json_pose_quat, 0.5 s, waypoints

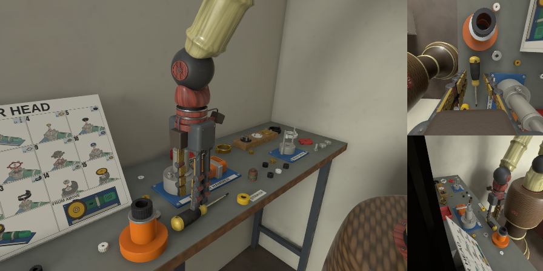R 490 -6 80, 0 0 -100, 99 -17 0, 44. Camera 212 401 411, 49 -80 -36, -85 -53 3
{"arm": {"position": [0.490, -0.006, 0.080], "rotation": [0.002, 0.765, 0.644, 0.001], "gripper": 0.044}}

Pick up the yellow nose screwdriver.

{"arm": {"position": [0.488, -0.005, 0.070], "rotation": [0.001, 0.765, 0.644, 0.002]}}
